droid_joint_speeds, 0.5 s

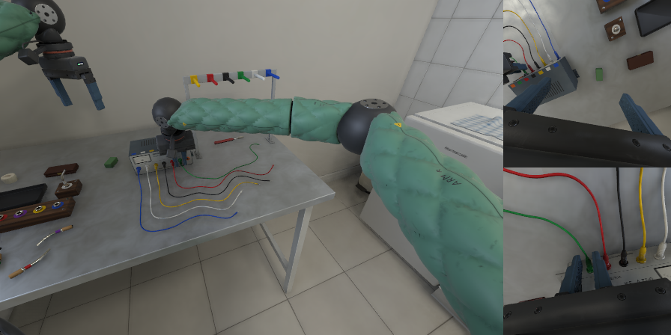R joints 95 -11 -93 81 -98 77 -124, 669 435 44, 21 17 -96, -61 79 0, 18. L joints 157 83 -136 104 101 -109 20, 593 662 259, 0 0 -100, 0 100 0, 110. Torso joints 490. Camera 145 32 465, 78 21 -59, 26 -97 0

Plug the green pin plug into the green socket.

[0.13, 0.20, 0.03, 0.54, -0.24, -0.06, 0.40, 0.57, 0.00, 0.00, 0.00, 0.00, 0.00, 0.00, 0.00, 0.00, 0.000]
